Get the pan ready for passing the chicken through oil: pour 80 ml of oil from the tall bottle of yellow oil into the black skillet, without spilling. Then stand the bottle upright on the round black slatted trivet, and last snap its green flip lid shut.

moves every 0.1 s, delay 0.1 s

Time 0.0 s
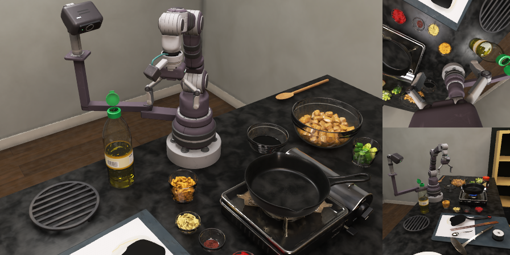C534 R492613445500600500401500516092e501580490

hold
R500501500499501500500
R499502501498502500500
R498505502496505501500
R496507503494509501500
R495510504492512502500
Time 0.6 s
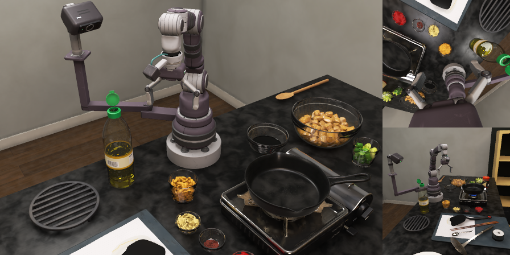C534 R491614446499600496402500521092e501579493

R492512505490515503500
R490514507489517505500
R489516508488519506500
R488516509488519507500
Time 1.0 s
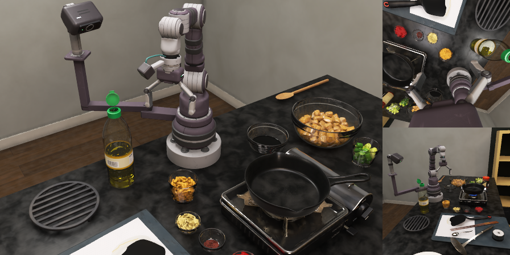C534 R489618447495599486407500537092e503578501

R488516508488520507500
R488516508488520507500e501501523
R489516508488520508500e500502521
R489516508489519509500
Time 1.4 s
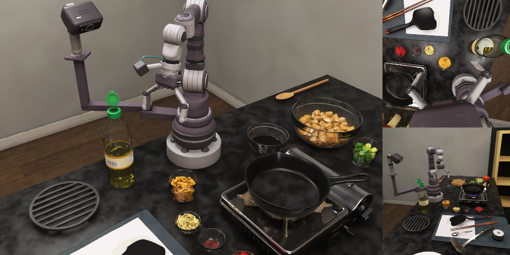C534 R485624450482595474418500557092e504578509

R489515508490519510500
R488515508490519510500
R488515509491519511500
R488516509491519511500
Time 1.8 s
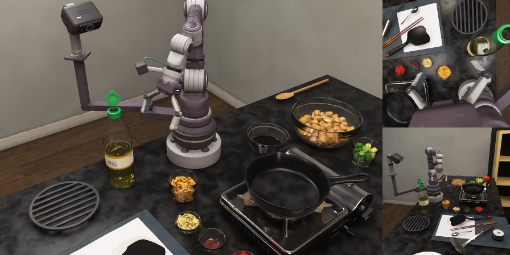C534 R481629453465589469433500574092e504579513

R489516509492519512500
R489515509492519512500
R489515509493520512500
R489515509494520513500
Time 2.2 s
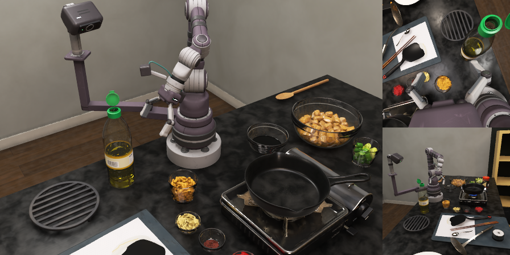C534 R477634456447580470451500587092e505579511

R488515508495520513500
R488515509496519514500
R489515509496519514500
R489515509497519514500
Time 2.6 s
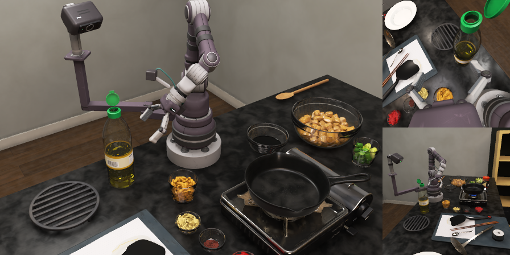C534 R473640459430569481473500596092e506578499

R489515509497519514500
R489515509498519514500
R490515510499519514500
R491514509500518513500
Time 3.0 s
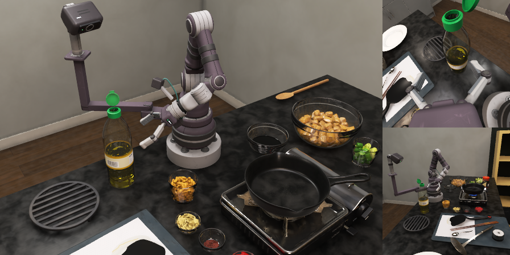C534 R469645462417556496495500600092e507583483

R492513508501516512500e510523465
R494510507501513509500e511519475
R496507505501509506500e510514485
R498504503500506504500
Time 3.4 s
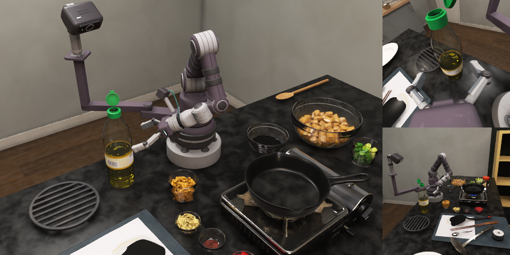C534 R466649464411544512513500599092e511590473

R499502501
hold
hold
hold
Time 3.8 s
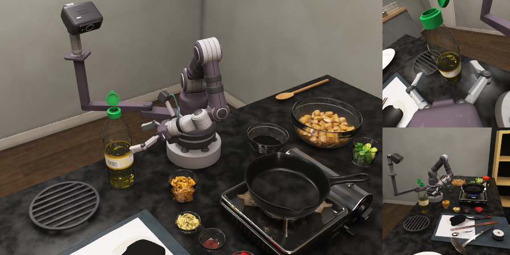C534 R466650465411542515517500599092e511591472

R496502501
R490505502
R481509503
R475512505
R471514506
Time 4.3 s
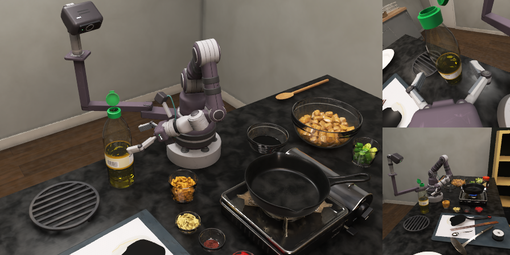C534 R462652465411542515517500599092e509593470

R470514507
R474512505
R481509504
R489505502
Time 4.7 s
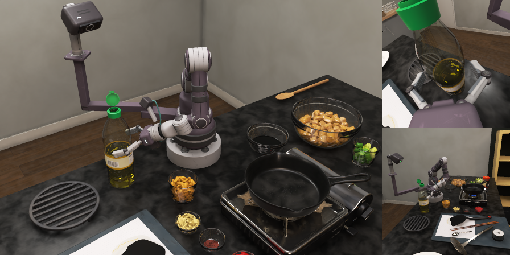C534 R453656467411542516517500598092e504596466

hold
hold
R500500500500500500476
hold
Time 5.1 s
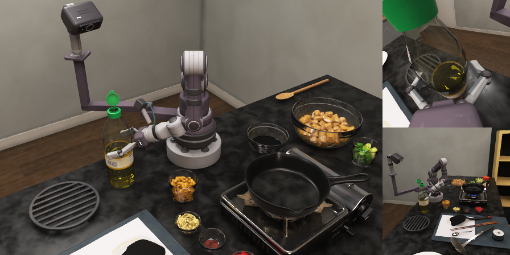C534 R451657468411542515517500599092e503596466

hold
hold
hold
hold
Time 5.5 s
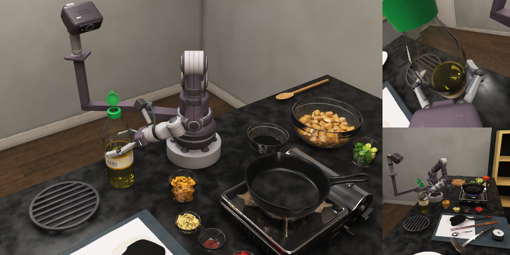C534 R451657468411542515517500599074e503596466

hold
hold
R500500500500500500493
R500501500500500500504
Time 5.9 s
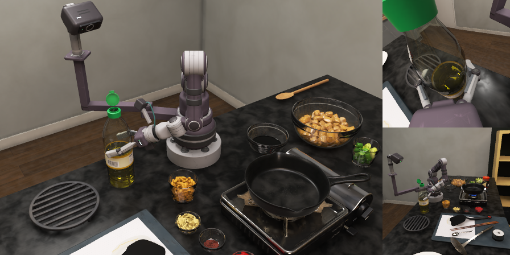C534 R451657468411542515517500599072e503596466

hold
hold
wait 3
R500496498500498500500
R500490495500497500500
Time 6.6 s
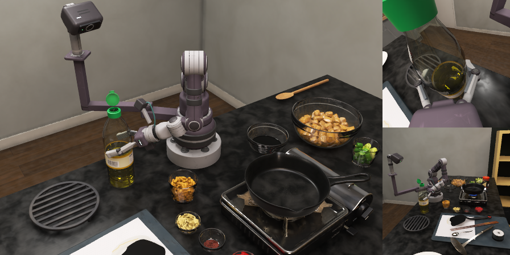C534 R451657468411542515517500599072e503596466

R500477490500494500500
R501466485500491500500
R502457477500487500500
R504455471500484500500
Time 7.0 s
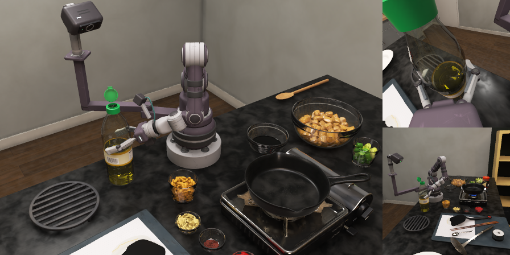C534 R451649464410543508509500600072e504589474

R506459463500481501500
R508467458500478501500
R511473455500477501500
R514477453500476500500
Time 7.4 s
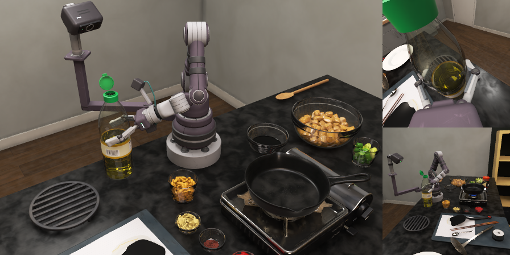C534 R453636452410543488487500599072e505583482

R517480454500475500500
R520483455500475500500
R523487458500475501500
R526491461500475500500
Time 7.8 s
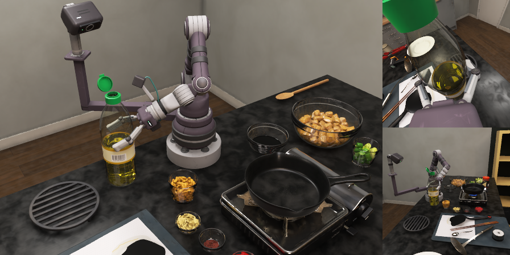C534 R459630436417543464460500592072e505582486

R528495466500475500500
R531497469500475500500
R533499471500475500500
R536500473500475500500
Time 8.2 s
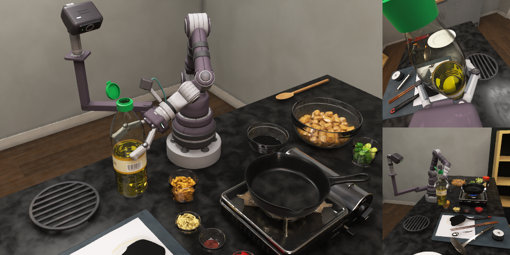C534 R468628425430542442436500577072e505581487

R537500476500475500500
R539500478500475500500
R539500480501475501500
R540499482502475502500
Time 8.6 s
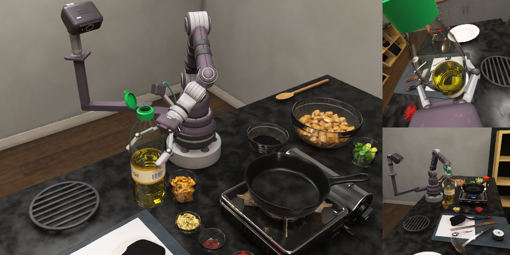C534 R481628417450542424417499555072e505580489

R539498485502476504500
R539497488502476505500
R538496490502476506500
R539496491502476507500
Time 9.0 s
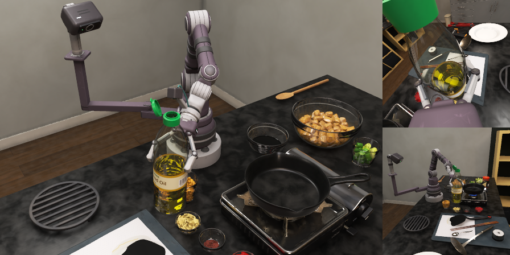C534 R494627412471542414405494530072e505580490

R539496493502476508500
R539496494501477508500
R539495497500477507500
R538495498500477508500
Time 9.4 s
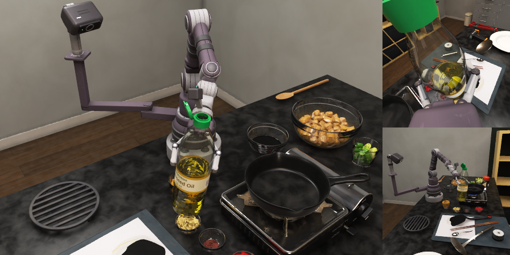C534 R507626409491542410401485503072e505580491

R537497499499477509500
R535500500499478511500
R530504501497480513500
R525507501496482515500
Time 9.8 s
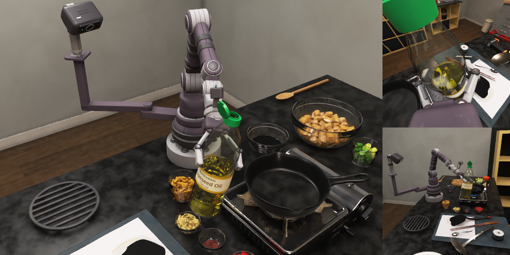C534 R519626409510541409406474478072e506580490

R520510500494484517500
R517512500494485518500
R516512500493486518500
R516512500492486518500
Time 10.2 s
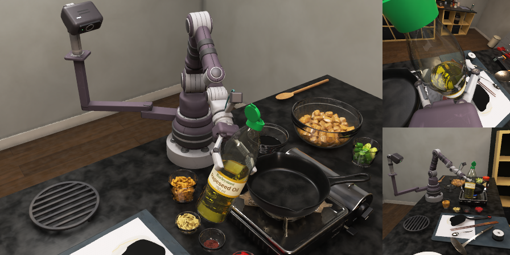C534 R526629409520537409419455463072e507581487

R517511500490486518500
R517511500490486518500
R518510500489486517500
R518510501489486516500
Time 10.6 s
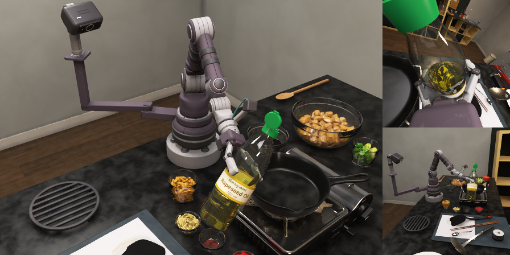C534 R532633409528532409436435458072e508584482

R517508501488487516500
R514507500487489516500
R508506498486492516500
R503505497486494516500
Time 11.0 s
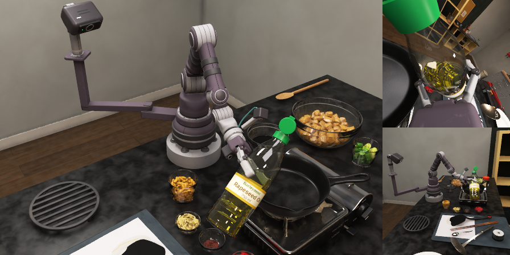C534 R538636409536525410456420460072e509587477

R499503496486497516500
R497501496487499514500
R496500496488500513500
R496500497489500511500
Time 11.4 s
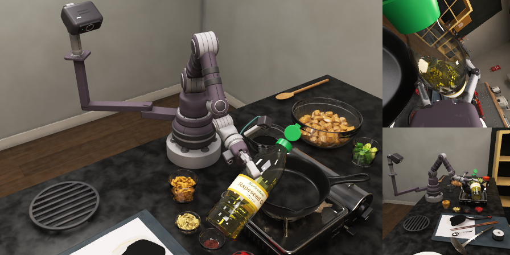C534 R538637408536516408472408473072e510589473

R496499497490500511500
R497499498491500510500
R498499498493500508500
R499499499495500506500
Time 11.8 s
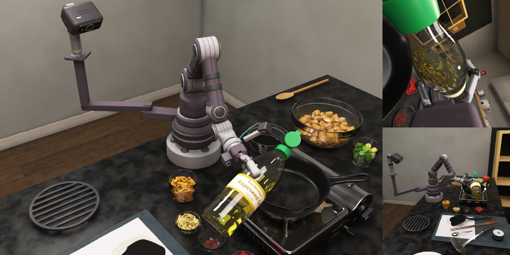C534 R536637407534510406484403484072e511591472

hold
R499499500498500502500
hold
hold
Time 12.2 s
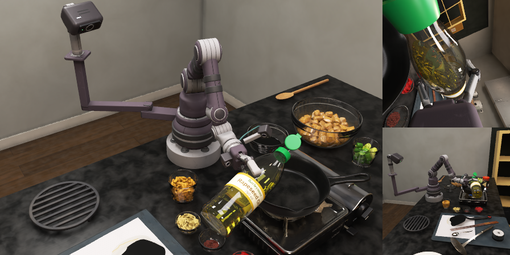C534 R536637406533508406487402487072e511591471

hold
hold
hold
hold
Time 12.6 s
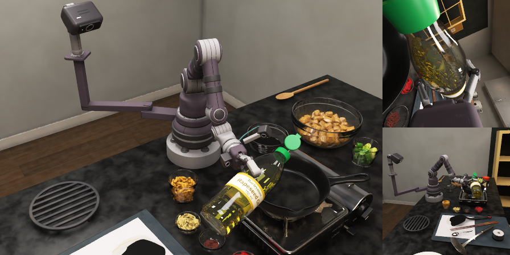C534 R536637406534508406487402487072e511591471

hold
hold
hold
hold
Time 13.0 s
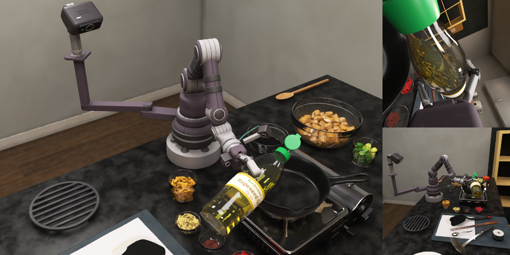C534 R536637406534508406487402487072e511591471

hold
hold
hold
hold
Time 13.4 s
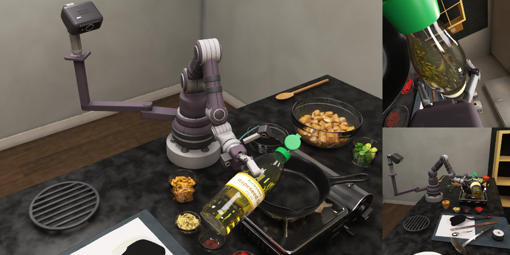C534 R536637406534508406487402487072e511591471

hold
R500499499498500502500
R500499499497500503500
R500498499495500506500
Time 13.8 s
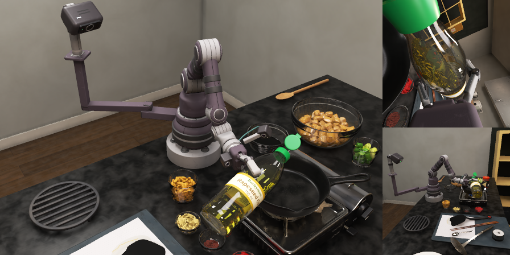C534 R536637406534508406487402488072e512592471

R499497499493500507500
R499496499492500508500
R499496499492500507500
R500497500495500506500
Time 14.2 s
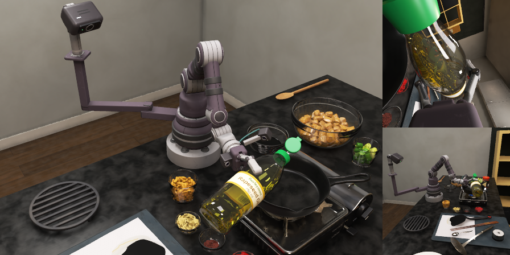C534 R536636406533503406495400495072e513593470

R500499500497500504500
R500499500
hold
hold
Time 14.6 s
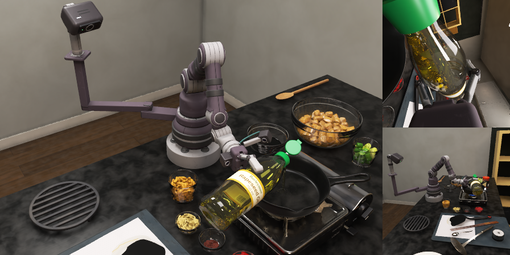C534 R536636406533501406499400498072e513593470

hold
hold
hold
hold
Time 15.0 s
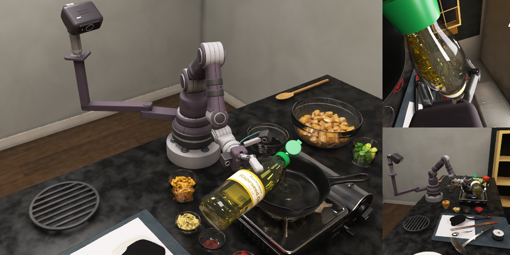C534 R536636406533501406499400498072e513593470

hold
hold
hold
hold
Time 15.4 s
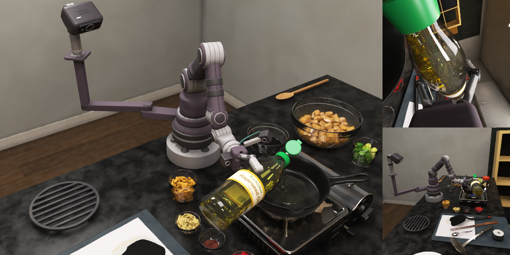C534 R536636406533501406499400498072e513593470

hold
hold
hold
hold
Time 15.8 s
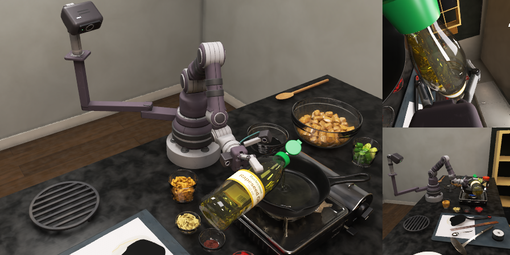C534 R536636406533501406499400498072e513593470

hold
hold
hold
hold
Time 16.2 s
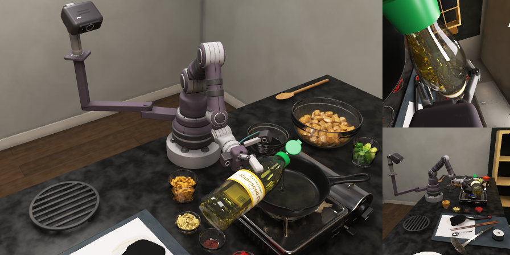C534 R536636406533501406499400498072e513593470

hold
hold
hold
hold
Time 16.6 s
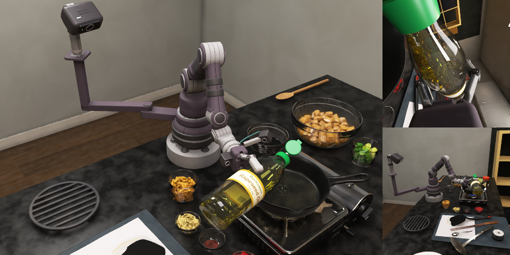C534 R536636406533501406499400498072e513593470

hold
hold
hold
hold
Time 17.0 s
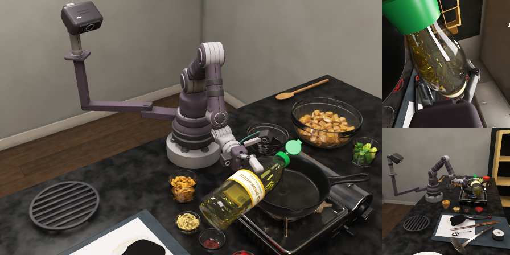C534 R536636406533501406499400498072e513593470

hold
hold
R500499500500500500500
R500500500502500498500
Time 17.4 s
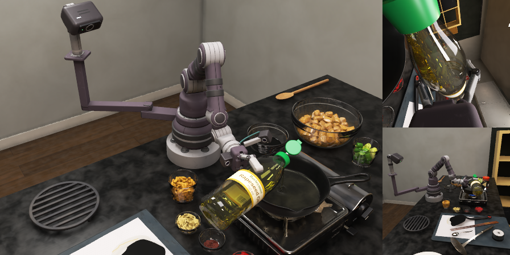C534 R536636406533501406499400498072e513593470

R500501500503500496500
R500502501505500494500
R501502501507500493500
R501502501507500493500
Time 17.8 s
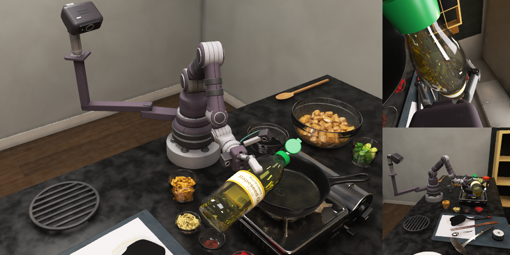C534 R536637406533504406494400494072e512592471

R501501501506500494500
hold
hold
hold
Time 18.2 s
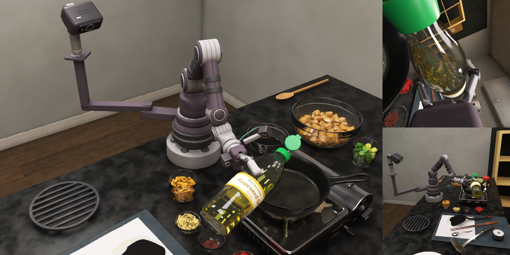C534 R536637406534508406487402487072e511591471

hold
hold
hold
hold
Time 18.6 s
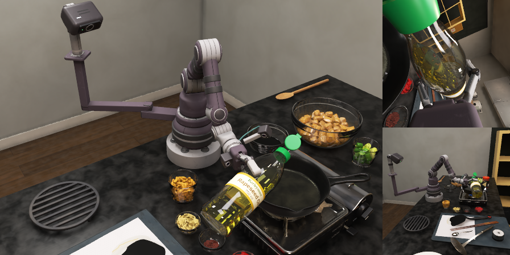C534 R536637406534508406487402487072e511591471

hold
hold
hold
hold
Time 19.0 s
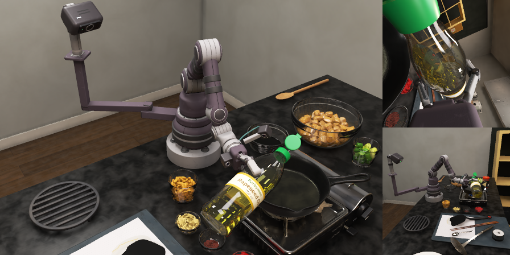C534 R536637406534508406487402487072e511591471

hold
hold
hold
hold
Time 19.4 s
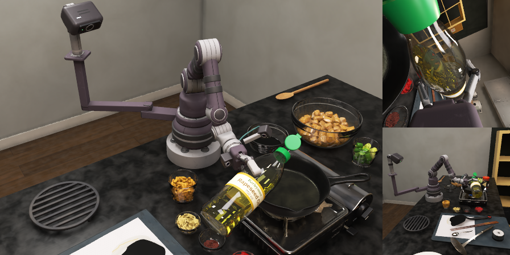C534 R536637406534508406487402487072e511591471

hold
hold
hold
hold
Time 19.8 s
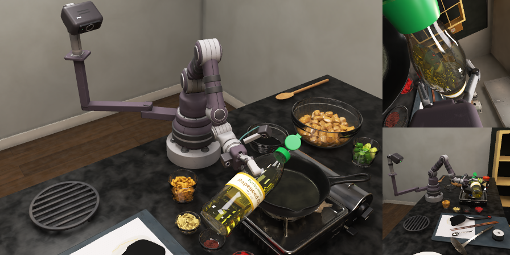C534 R536637406534508406487402487072e511591471

R500500500501500499500
R501500500503500497500
R501500501506500494500
R502500502508500492500
